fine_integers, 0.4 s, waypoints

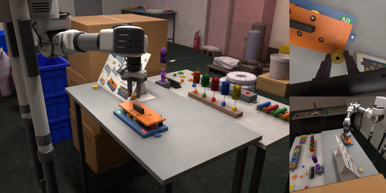R 564 -38 86, 0 1 -100, -50 87 1, 32. Base. Camera -27 -1035 550, 50 78 -38, 84 -55 0
56367,-3804,8613,-8042,30337,102,3221,0,0,0

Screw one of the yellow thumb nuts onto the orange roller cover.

56350,-3809,7307,-8037,30332,91,17,5,1,0
